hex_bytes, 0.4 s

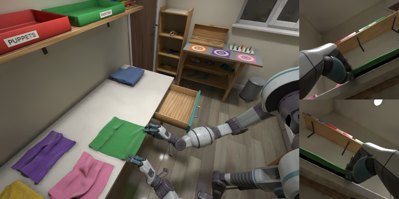R 8 828 571, -94 18 30, -16 -98 9, 0, tips 20 50 153, 30 65 155, 6 63 154. L -81 829 369, -85 19 50, 18 98 -7, 0, tips 22 -46 154, 30 -63 155, 5 -59 153. Base. Camera 1649, 3 68 73, 100 -4 0

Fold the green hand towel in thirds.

804AF07EC8A57FE80EFFF7F48087FD8008008008008008008205327F275D7FB7ECFFF800800800800800800800800800800800800
